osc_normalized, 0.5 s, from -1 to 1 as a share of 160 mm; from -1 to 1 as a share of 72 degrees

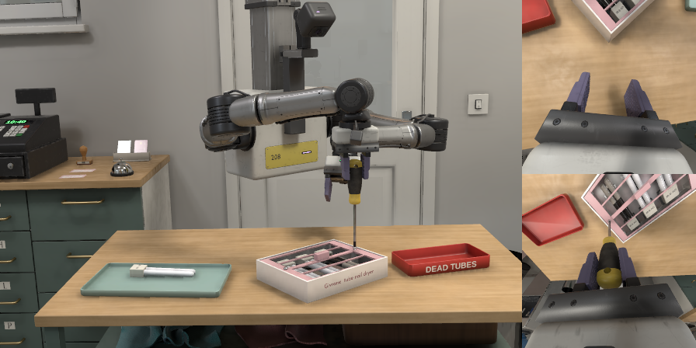R 651 -241 223, 0 0 -100, -50 -87 0, 31. L 483 -138 126, 41 -50 -76, -77 -64 1, 56. Base. Camera 1667 -1161 496, -82 54 -19, 55 83 -3

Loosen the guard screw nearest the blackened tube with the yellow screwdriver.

[-0.009, -0.005, 0.001, -0.002, 0.000, 0.800, 0.54, 0.000, 0.000, 0.000, 0.000, 0.000, 0.000, -0.20, 0.000, 0.000, 0.000]
